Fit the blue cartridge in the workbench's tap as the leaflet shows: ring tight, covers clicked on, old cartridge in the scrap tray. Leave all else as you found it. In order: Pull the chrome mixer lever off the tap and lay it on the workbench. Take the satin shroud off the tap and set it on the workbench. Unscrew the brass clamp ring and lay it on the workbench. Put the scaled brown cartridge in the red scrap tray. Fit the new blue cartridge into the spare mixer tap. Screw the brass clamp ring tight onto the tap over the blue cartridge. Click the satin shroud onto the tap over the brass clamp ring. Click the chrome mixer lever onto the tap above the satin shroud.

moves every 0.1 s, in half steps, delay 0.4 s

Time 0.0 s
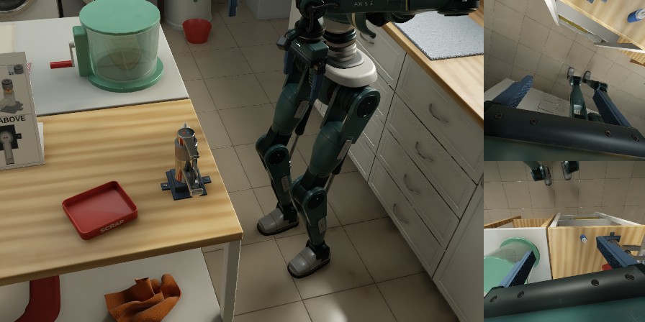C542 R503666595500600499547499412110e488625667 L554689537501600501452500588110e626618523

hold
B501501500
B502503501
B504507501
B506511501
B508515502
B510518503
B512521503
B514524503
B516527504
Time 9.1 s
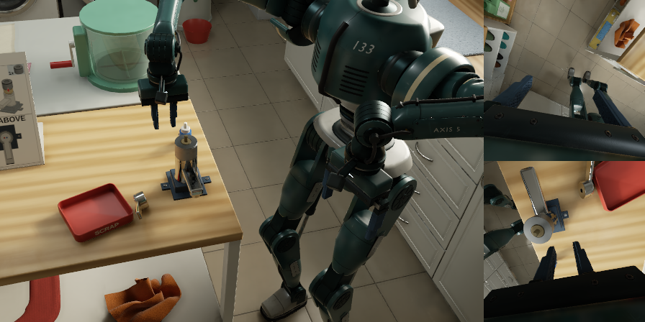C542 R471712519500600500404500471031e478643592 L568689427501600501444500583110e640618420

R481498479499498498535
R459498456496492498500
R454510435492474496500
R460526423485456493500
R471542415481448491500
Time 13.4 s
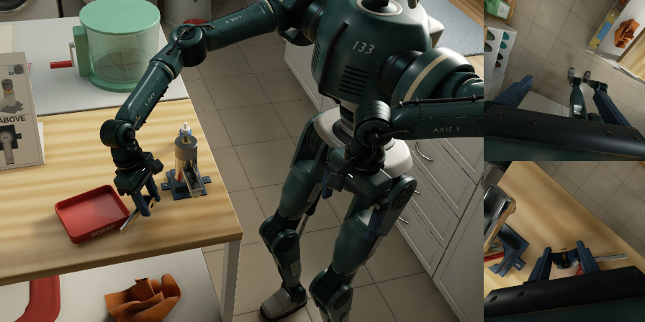C542 R466744481530595488465500406043e483672551 L567689427501600501444500583110e640618420

R435524581508482539500
R434524584507480541500
R434524584507480541500
R435524581506480543500
R433522582503482542500
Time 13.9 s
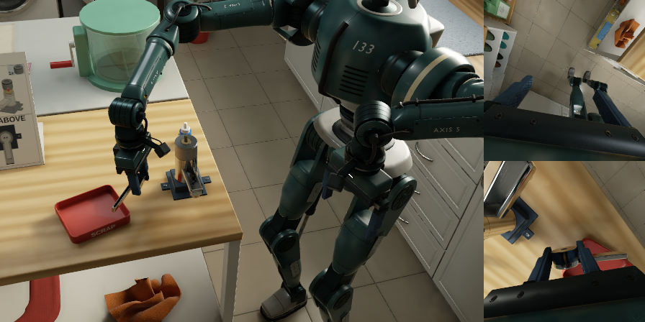C542 R457737491505600499477500403043e478661560 L567689427501600501444500583110e640618420

R435522581502482540500
R435522581500482542500
R438522576500480542500
R444522569498482538500e509528565
R458528552498486528500e509534547
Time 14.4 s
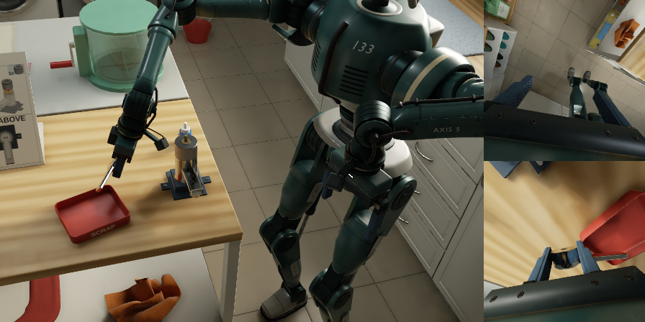C542 R439743513467594501494500400043e476658577 L568689427501600501444500583110e640618420

R473534531498492518500
R488530514
R496522505
R500510500
R500504500
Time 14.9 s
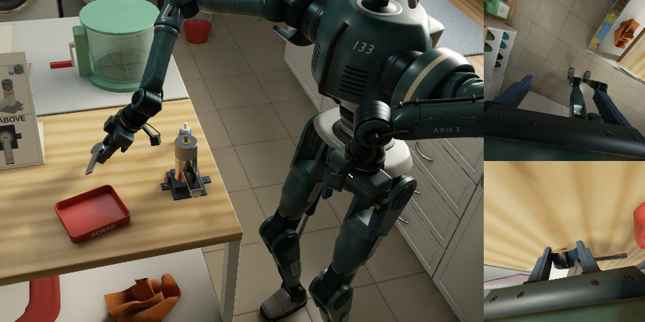C542 R424750532438578494510500400043e477663593 L568689427501600501444500583110e640618420

R500504500500500500500
hold
hold
R500500500500500500500
hold
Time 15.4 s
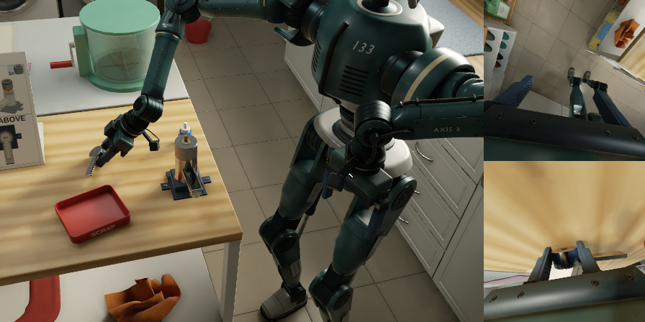C542 R422755534435576492511500401043e478666593 L568689427501600501444500583110e640618420

hold
hold
R500500500500500500515
hold
hold
hold
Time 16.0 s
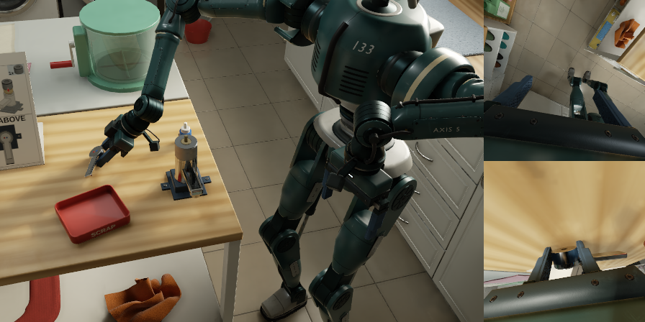C542 R422755534434575492511500401043e478666593 L568689427501600501444500583110e640618420

hold
R508498501
R521494502
R530486504
R531476502500500497500
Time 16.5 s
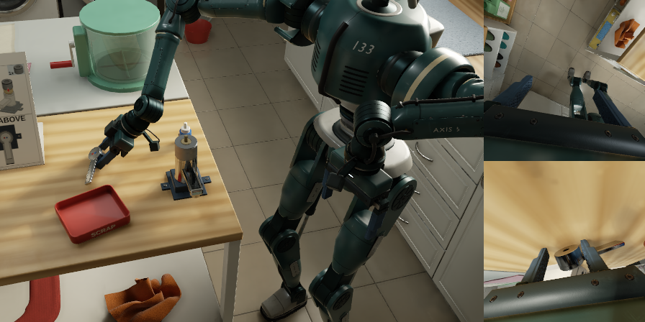C542 R422755534434575492511500401058e478666593 L568689427501600501444500583110e640618420

R535454505502500482500
R536432506505502465500
R530424504506500454500
R520432501505500452500
R509454499503500466500
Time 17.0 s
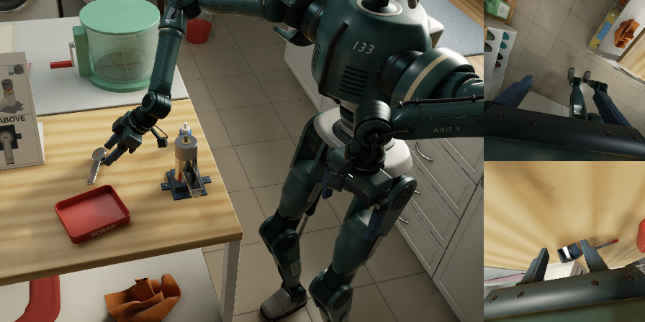C542 R428751534436577493511500401058e478665596 L568689427501600501444500583110e640618420

hold
hold
hold
R520484493500516497517
R541466485500536493500
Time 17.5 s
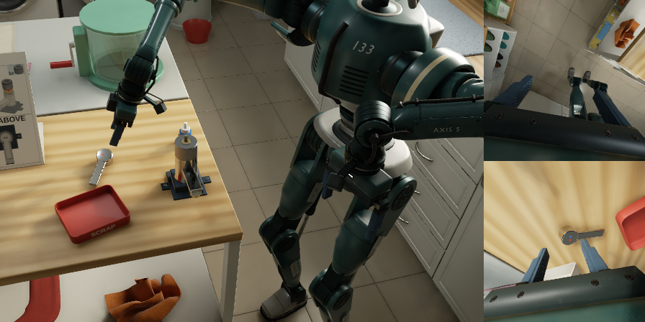C542 R434735535465594496511500401058e479653601 L568689427501600501444500583110e640618420

R567446474499560488500
R587432467498576487500e494464460
R597424463497584485500
R600420461494586485500
R600422458490588485500
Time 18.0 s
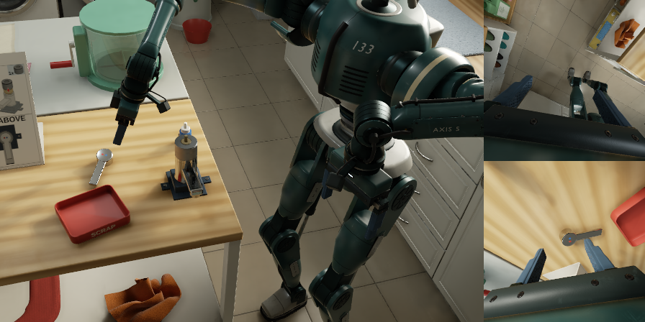C542 R440731533468595501494499400074e479651599 L567689427501600501444500583110e640618420

R599428457489586488500
R596448459489578491500e503470476
R584476463490566493500
R565518471488560494500
R545554478488558494500
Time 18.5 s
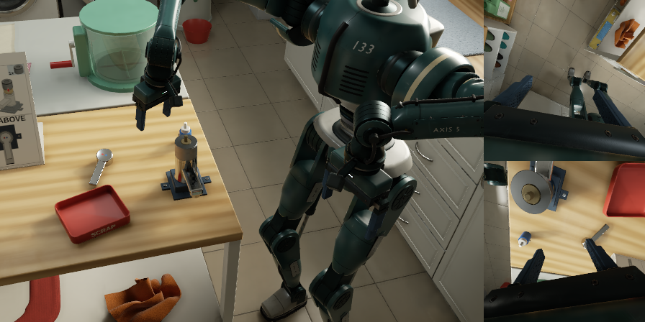C542 R466711523488598512426499433075e478643591 L568689427501600501444500583110e640618420

R525586487488562496500
R511596492487564499500
R505580497490546500500
R502552499494524499500e498520497
R500524500498508501500
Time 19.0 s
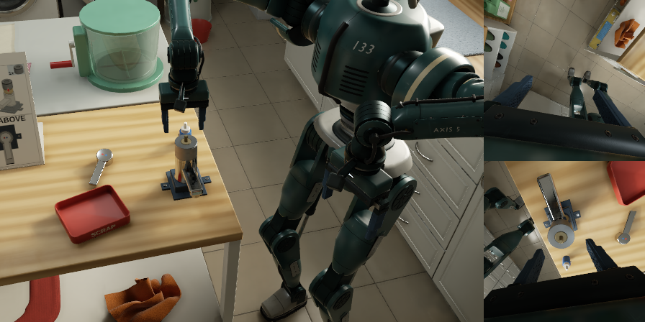C542 R483713515499600506401500485075e478641585 L568689427501600501444500583110e640618420

R500508500498502501500
hold
hold
R500500500500500500469
hold
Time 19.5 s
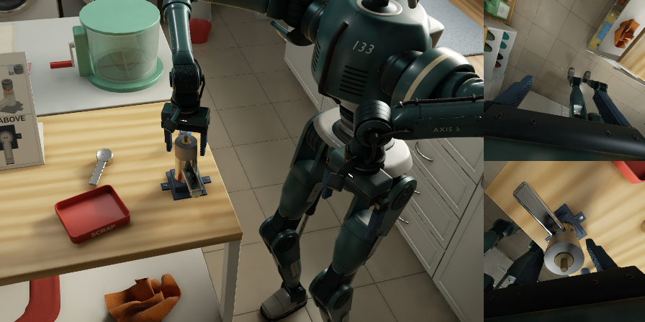C542 R484728514500600500401500514075e477649585 L568689427501600501444500583110e640618420

hold
hold
hold
hold
R500496500
